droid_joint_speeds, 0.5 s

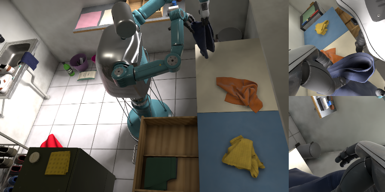R joints 97 -8 -64 83 -117 76 167, 477 181 1142, 48 0 -88, 0 100 0, 80, tips 15 -1 124, 21 94 125, 4 94 125. L joints 115 33 -83 68 115 -90 -40, 545 181 1163, -3 19 -98, -17 97 19, 0, tips 18 -44 122, 17 -59 126, 4 -51 123. Torso joints 293. Base. Camera 510 -1029 2121, -25 55 -79, 97 10 -24

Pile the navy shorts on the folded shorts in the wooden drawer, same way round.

[0.09, 0.02, -0.07, -0.07, 0.11, -0.08, -0.02, 0.24, 0.000, 0.006, 0.000, 0.000, -0.009, 0.001, 0.000, -0.010, 0.000, 0.00, 0.00, 0.00, 0.00, 0.00, 0.00, 0.00, 1.00, 0.000, 0.000, 0.000, 0.000, 0.000, 0.000, 0.000, 0.000, 0.000, -0.002, 0.000, 0.000, 0.000]
